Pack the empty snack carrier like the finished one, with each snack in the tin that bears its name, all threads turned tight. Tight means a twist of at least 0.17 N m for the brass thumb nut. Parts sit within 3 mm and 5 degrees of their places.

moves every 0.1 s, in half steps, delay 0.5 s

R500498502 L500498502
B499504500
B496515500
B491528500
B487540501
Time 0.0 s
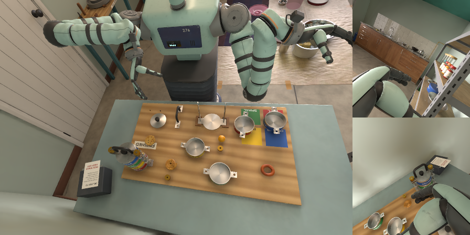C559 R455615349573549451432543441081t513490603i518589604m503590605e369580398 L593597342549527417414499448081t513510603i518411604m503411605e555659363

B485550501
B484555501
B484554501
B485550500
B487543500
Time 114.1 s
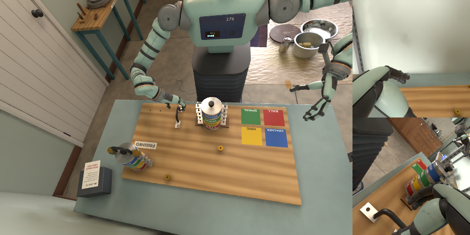C559 R467670358500600500599500484052t513504605i518568606m503568606e416659418 L576633327424564493494504600081t513516600i517406602m503405602e655589408

R500510502i500499500m500499500
R500510502t500504500i500501500m500501500
R500508502
R500508502
R500510502t499502500i500497500m500497500
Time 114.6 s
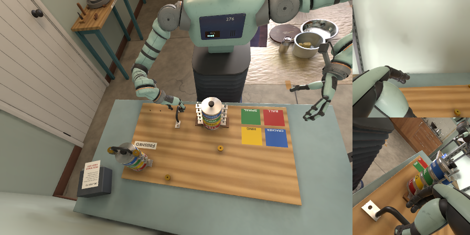C559 R466673358500600500599500483035t513514605i518562606m503562606e417661419 L576633327424564493494504600081t513516600i517406602m503405602e655589408

Rt499505500i500494500m500495500
Rt500505500m500495500
Rt500505500i500494500m500495500
Rt500505500i500494500m500495500
Rt500505500i500494500m500495500
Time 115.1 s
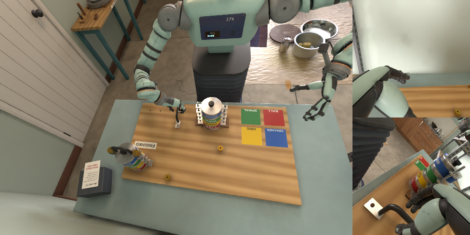C559 R467677358500600500599500483032t513517605i518561605m503562605e419664420 L576633327424564493494504600081t513516600i517406602m503405602e655589408

Rt500505500i500494500m500494500
Rt500505500i500494500m500494500
Rt500505500i500494500m500494500
Rm500494500
Rt500503499i500497499m500499499
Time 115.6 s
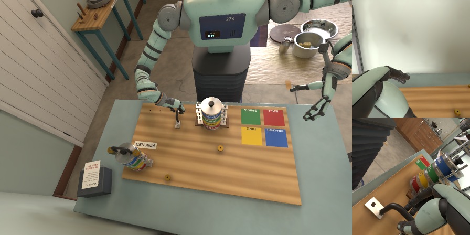C559 R467678358500600500599500483019t513523605i518553606m503555605e420664421 L576633327424564493494504600081t513516600i517406602m503405602e655589408

Rt500507497i499495497m500499498
Ri499495498
Rt501509498i499494498m500497499
Rt501507499
hold
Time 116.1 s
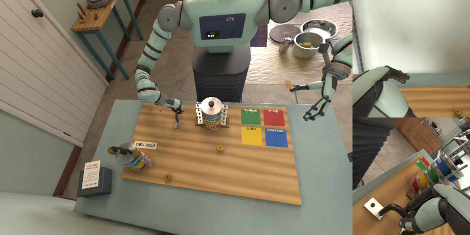C559 R467678358500600500599500483008t513527605i518547606m503548606e420664421 L576633327424564493494504600081t513516600i517406602m503405602e655589408

hold
hold
hold
hold
hold
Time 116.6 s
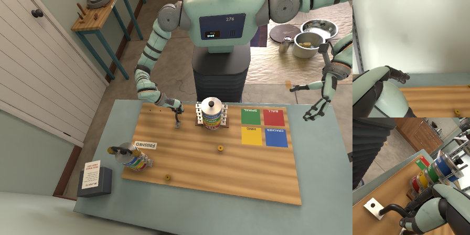C559 R467678358500600500599500483006t512528605i517546606m503547605e420664421 L576633327424564493494504600081t513516600i517406602m503405602e655589408

hold
R500480502
R502458500500504500500
R512442498500514500500
R524430496500528500500e489472474
R534414493500540500500e491464466
R542402491500548498500e489448456
R544400489500552498500e489432448
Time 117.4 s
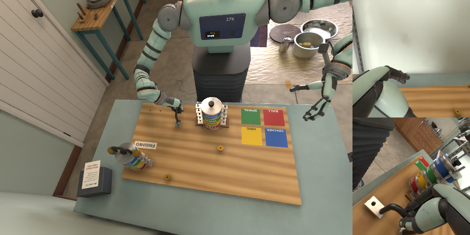C559 R467675358500600500598500483006t512528605i517546606m503547605e419663420 L576633327424564493494504600081t513516600i517406602m503405602e655589408

R544402489500554500500e493422442
R546410489500554500500
R548420489500552498500
R548432489498554498500
R548444489498554498500e527416449
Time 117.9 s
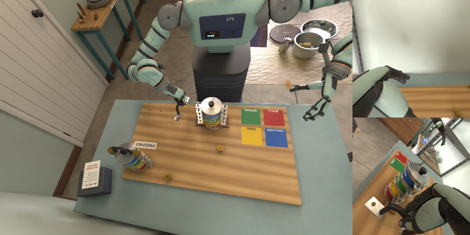C559 R475653355500600500587500450006t512528605i517546606m503547605e415652411 L576633327424564493494504600081t513516600i517406602m503405602e655589408

R550458489500554498500e539422449
R554470489500554498500e545418453
R556482487500556498500e557420455
R554492487498556498500e563428461
R548502491498550498500
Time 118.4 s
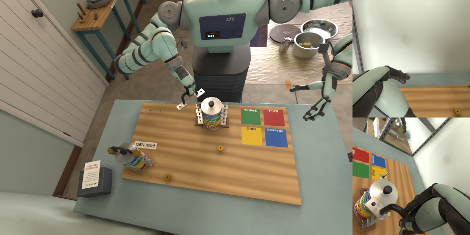C559 R488632351499600500551500414006t512528605i517546606m503547605e415626395 L576633327424564493494504600081t513516600i517406602m503405602e655589408

R540508493500540498500
R524518496500524498500
R508524500498510498500
R498516502
R496504504500500500500
